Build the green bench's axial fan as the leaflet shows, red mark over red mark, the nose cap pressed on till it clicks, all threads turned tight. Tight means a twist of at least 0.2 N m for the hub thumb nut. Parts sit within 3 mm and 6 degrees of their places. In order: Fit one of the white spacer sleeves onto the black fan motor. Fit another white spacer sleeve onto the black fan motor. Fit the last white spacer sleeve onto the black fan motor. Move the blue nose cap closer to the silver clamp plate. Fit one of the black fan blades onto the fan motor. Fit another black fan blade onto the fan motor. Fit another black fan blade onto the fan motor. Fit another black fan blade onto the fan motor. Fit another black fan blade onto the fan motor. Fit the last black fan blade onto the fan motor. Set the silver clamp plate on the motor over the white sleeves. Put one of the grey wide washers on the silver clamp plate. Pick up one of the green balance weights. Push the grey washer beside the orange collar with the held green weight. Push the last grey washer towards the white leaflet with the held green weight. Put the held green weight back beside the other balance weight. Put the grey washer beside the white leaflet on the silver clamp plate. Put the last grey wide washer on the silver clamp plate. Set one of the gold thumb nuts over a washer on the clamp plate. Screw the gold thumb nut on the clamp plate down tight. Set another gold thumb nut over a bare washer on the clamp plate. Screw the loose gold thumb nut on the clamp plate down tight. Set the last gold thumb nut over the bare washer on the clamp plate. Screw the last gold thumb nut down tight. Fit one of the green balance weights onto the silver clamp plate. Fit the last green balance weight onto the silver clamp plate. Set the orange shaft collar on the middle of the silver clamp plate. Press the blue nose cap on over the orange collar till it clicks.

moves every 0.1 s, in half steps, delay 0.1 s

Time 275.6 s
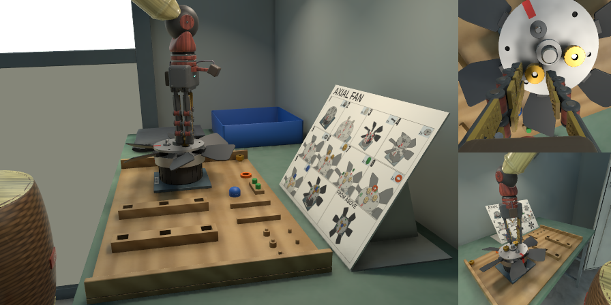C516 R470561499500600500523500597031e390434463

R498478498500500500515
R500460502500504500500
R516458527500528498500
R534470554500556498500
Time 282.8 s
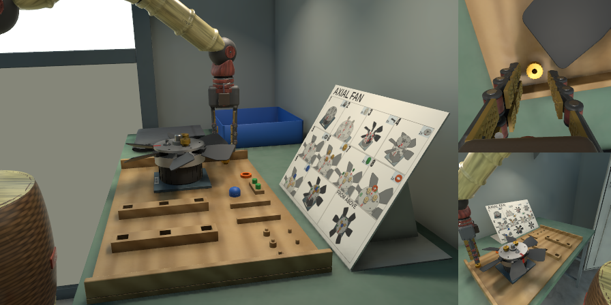C516 R494581544500600500400500497036e417460491

R498494498
hold
R498500498
R498514500500504500500
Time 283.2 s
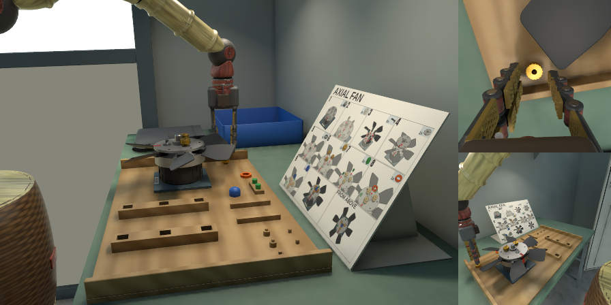C516 R494581544500600500400500497036e417461492

R498530500500508500500
R498536498
R498530498
R498516496
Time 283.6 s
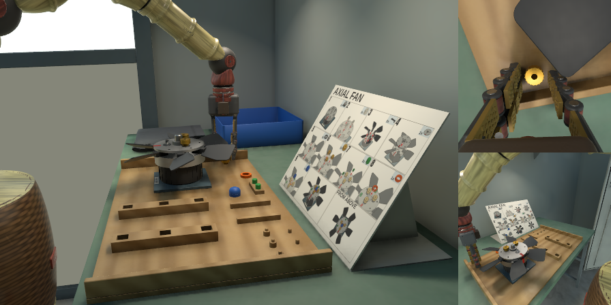C516 R494588544500600500400500501036e418463493

hold
hold
R498496498502500500484
hold
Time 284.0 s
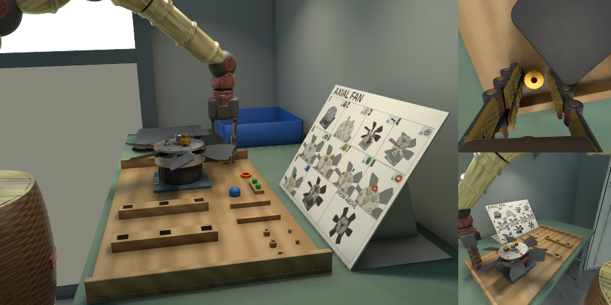C516 R493589544500600500400500501036e419464493

R498496498500500500500
hold
hold
hold
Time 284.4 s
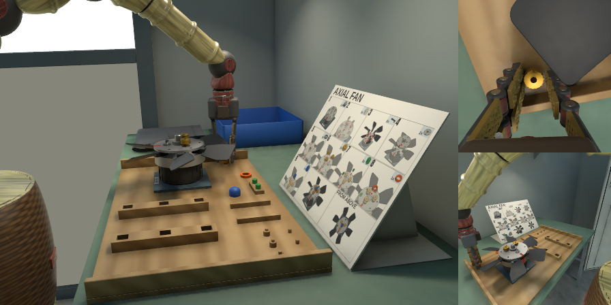C516 R493589544500600500400500501024e419464493

hold
hold
R500496496500500500495
hold
hold
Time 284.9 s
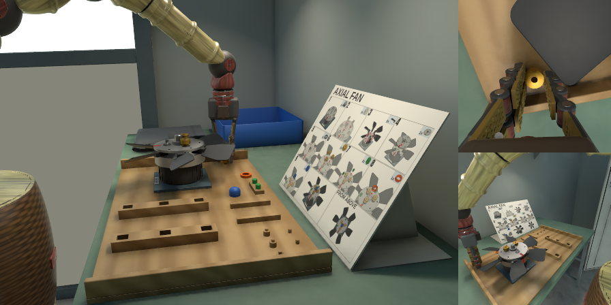C516 R493589544500600500400500501023e419464493

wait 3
R498478498
R498454498500498500500
R498424498500486500500
R498408498500472500500
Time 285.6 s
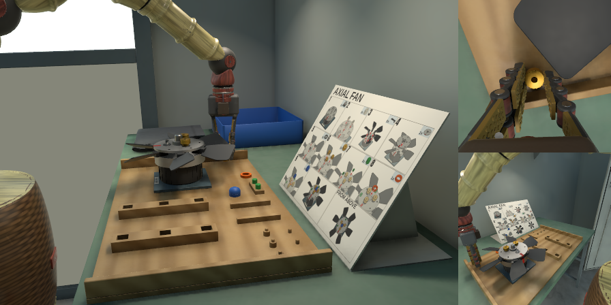C516 R494585544500600500400500500023e418462492

R498394496500450500500
R491396491500430502500
R470420466500416502500
R448448442500412500500
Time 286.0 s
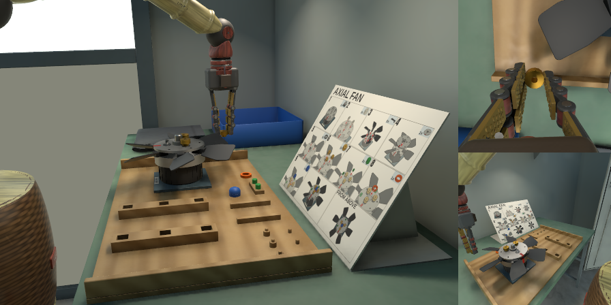C516 R492562543500600500409500458023e410450486

R435464428500410500500
R433468429500408502500
R433476429498408502500
R433480429498408502500
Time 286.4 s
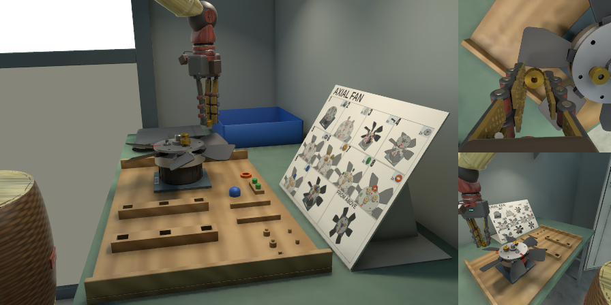C516 R480556530501600501449501414023e399441478

R431482427498410502500
R428484423500412502500
R429490425500420502500
R437494432498434500500
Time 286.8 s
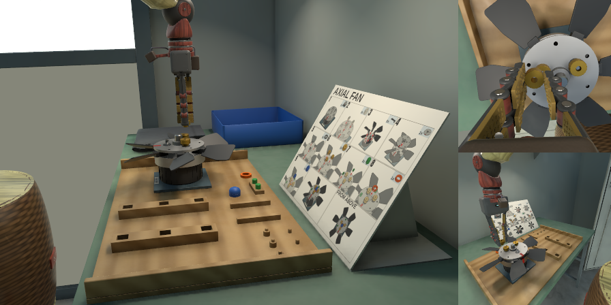C516 R465553515501600501514501401023e385432466

R457510453498456500500
R478522475498478502500
R493520492498492502500
R500506498
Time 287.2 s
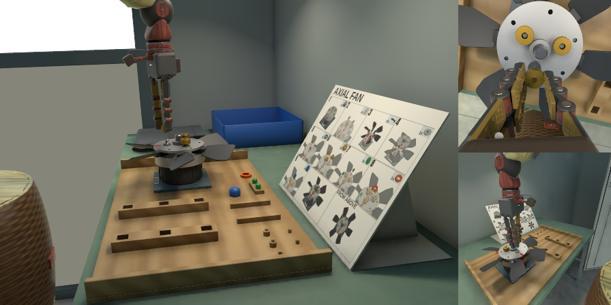C516 R455554504501600501547500412023e378429461

hold
hold
hold
hold
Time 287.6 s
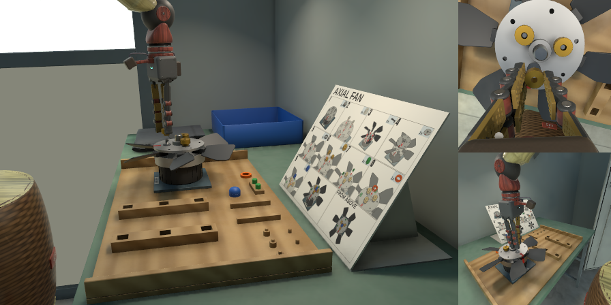C516 R456556504500600500548500412023e378430461

R500500498
R498504498
R496508498
R496508498
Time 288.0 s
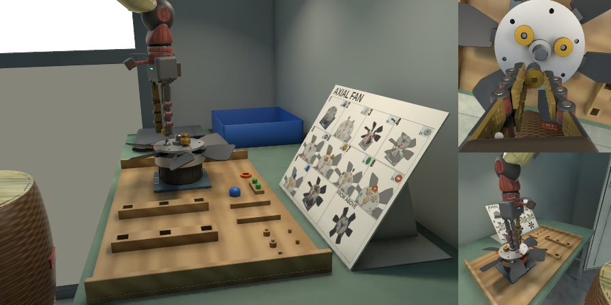C516 R456556504500600500548500412023e378430461

R498508498
R500506498
R500508498
R498508498
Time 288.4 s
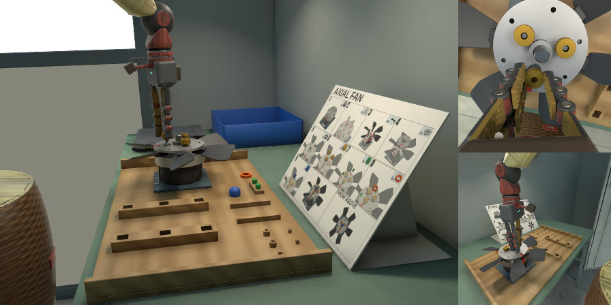C516 R455559504500600500548500412023e380431462

R498506498
R498502498
hold
hold
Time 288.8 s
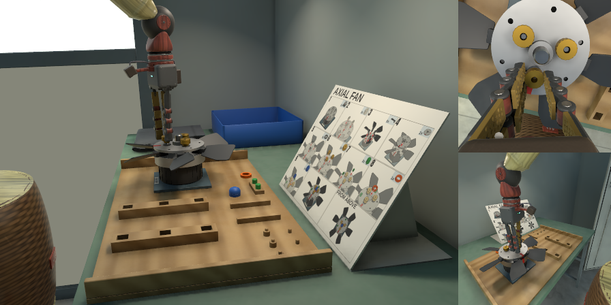C516 R455561504500600500548500412023e380431462

R498500498500524500500
R498500498500544500510
R498500498500532500506
R498500498500512500500
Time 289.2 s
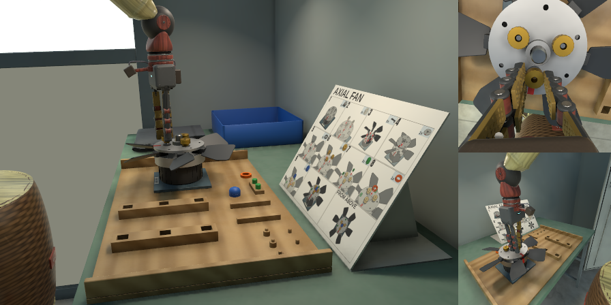C516 R455561504500600500531500405023e380431462

hold
hold
hold
R496496496
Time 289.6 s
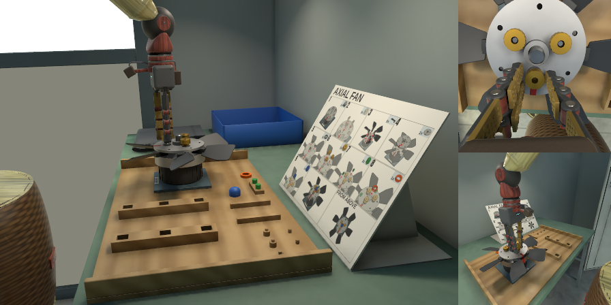C516 R455561505500600500529500404030e380431462

R479494491
R465494486
R473496484
R493496486
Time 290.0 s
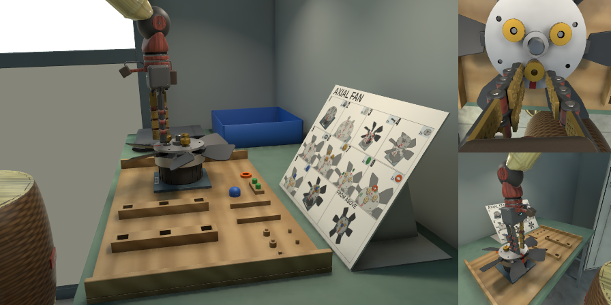C516 R452561503500600500529500404030e377430461

R516498495
R532498504
R540498505
R536498505
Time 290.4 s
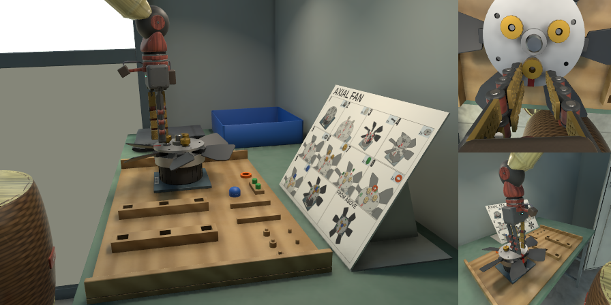C516 R455561503500600500529500404030e381431462

R517498511
R501496514
R484496507
R476496498
